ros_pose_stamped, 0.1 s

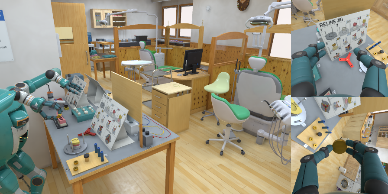R 486 -208 318, 82 6 -56, 56 -1 83, 31, tips 0 -25 145, 12 23 146, -12 23 146. L 483 215 313, 82 -5 -57, -3 -100 5, 73, tips 0 46 145, 12 -45 147, -12 -44 147. Base. Camera 959 -1247 801, 3 94 -35, 100 -3 -1
right_pose: {position: {x: 0.4862, y: -0.2076, z: 0.3179}, orientation: {x: 0.619, y: 0.631, z: 0.351, w: 0.309}}
right_gripper: {position: 0.0311}
right_thumb: {thumb_x: 0.0000, thumb_y: -0.0251, thumb_z: 0.1448}
right_index: {index_x: 0.0115, index_y: 0.0230, index_z: 0.1461}
right_middle: {middle_x: -0.0115, middle_y: 0.0232, middle_z: 0.1461}
left_pose: {position: {x: 0.4825, y: 0.2151, z: 0.3131}, orientation: {x: 0.885, y: -0.001, z: 0.464, w: 0.030}}
left_gripper: {position: 0.0728}
left_thumb: {thumb_x: 0.0000, thumb_y: 0.0456, thumb_z: 0.1454}
left_index: {index_x: 0.0115, index_y: -0.0445, index_z: 0.1467}
left_middle: {middle_x: -0.0115, middle_y: -0.0441, middle_z: 0.1466}
base: {forward: 0.0000, left: 0.0000, turn_left: 0.000}

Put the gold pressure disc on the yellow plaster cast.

right_pose: {position: {x: 0.4883, y: -0.2079, z: 0.3172}, orientation: {x: 0.620, y: 0.631, z: 0.351, w: 0.308}}
right_gripper: {position: 0.0162}
right_thumb: {thumb_x: 0.0000, thumb_y: -0.0135, thumb_z: 0.1410}
right_index: {index_x: 0.0115, index_y: 0.0149, index_z: 0.1437}
right_middle: {middle_x: -0.0115, middle_y: 0.0159, middle_z: 0.1441}
left_pose: {position: {x: 0.4850, y: 0.2147, z: 0.3121}, orientation: {x: 0.886, y: -0.001, z: 0.463, w: 0.030}}
left_gripper: {position: 0.0737}
left_thumb: {thumb_x: 0.0000, thumb_y: 0.0464, thumb_z: 0.1454}
left_index: {index_x: 0.0115, index_y: -0.0454, index_z: 0.1467}
left_middle: {middle_x: -0.0115, middle_y: -0.0444, middle_z: 0.1466}
base: {forward: 0.0279, left: -0.0056, turn_left: 0.098}
